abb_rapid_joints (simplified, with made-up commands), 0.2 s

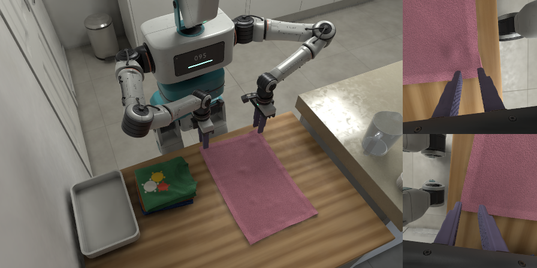R joints 96 16 -115 130 -103 68 30, 259 -44 854, 3 2 -100, 100 -6 3, 31. L joints 94 59 -117 139 -108 71 -10, 289 210 854, 2 -3 -100, -100 3 -3, 30. Torso joints 378. Base. Camera 1021 -394 1952, -57 26 -78, 43 90 -2
T_ROB_R: MoveAbsJ [96.3,15.5,-115.1,130.5,-103.2,68.4,29.9], v10, fine, tool0;
T_ROB_R: g_MoveTo 31.0;
T_ROB_L: MoveAbsJ [93.9,59.1,-117.0,139.0,-108.2,71.3,-9.5], v10, fine, tool0;
T_ROB_L: g_MoveTo 29.6;
Set_torso [377.5];
Set_base [0.0,0.0,0.0];

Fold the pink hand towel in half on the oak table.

T_ROB_R: MoveAbsJ [96.0,15.4,-115.3,130.7,-104.0,68.2,30.0], v20, fine, tool0;
T_ROB_L: MoveAbsJ [93.6,58.7,-117.2,139.3,-108.2,71.6,-9.9], v40, fine, tool0;
